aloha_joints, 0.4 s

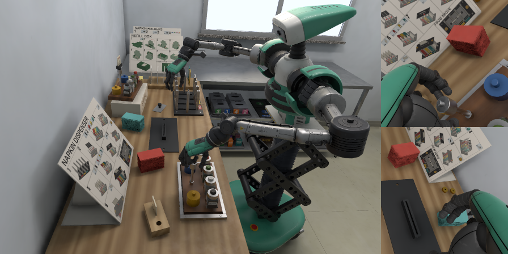R joints 91 52 -73 101 83 -65 8, 558 -135 233, 0 0 -100, 76 65 0, 51, tips 15 13 124, 24 80 125, 6 80 125, -10 40 66, -22 39 59. L joints 116 84 -118 115 72 -45 26, 500 332 128, 0 -1 -100, -98 21 0, 35, tips 15 -21 125, 24 -72 126, 6 -72 126, -10 -40 66, -21 -39 60. Torso joints 237. Base. Camera 611 1064 751, -10 -84 -53, -99 8 7
[2.028, 1.463, -2.065, 2.003, 1.263, -0.793, 0.454, 0.37, 0.015, -0.021, 0.125, 0.024, -0.072, 0.126, 0.006, -0.072, 0.126, -0.010, -0.040, 0.066, -0.021, -0.039, 0.060, 1.581, 0.904, -1.267, 1.757, 1.446, -1.142, 0.138, 0.54, 0.015, 0.013, 0.124, 0.024, 0.080, 0.125, 0.006, 0.080, 0.125, -0.010, 0.040, 0.066, -0.022, 0.039, 0.059, 0.237, 0.000, 0.000, 0.000]

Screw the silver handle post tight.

[1.953, 1.273, -2.002, 2.077, 0.871, -1.295, 1.545, 0.35, 0.015, -0.023, 0.124, 0.024, -0.070, 0.125, 0.006, -0.072, 0.126, -0.010, -0.040, 0.066, -0.021, -0.039, 0.059, 1.581, 0.904, -1.267, 1.756, 1.446, -1.142, 0.138, 0.53, 0.015, 0.013, 0.124, 0.024, 0.080, 0.125, 0.006, 0.080, 0.125, -0.010, 0.040, 0.066, -0.022, 0.039, 0.059, 0.237, 0.000, 0.000, 0.000]
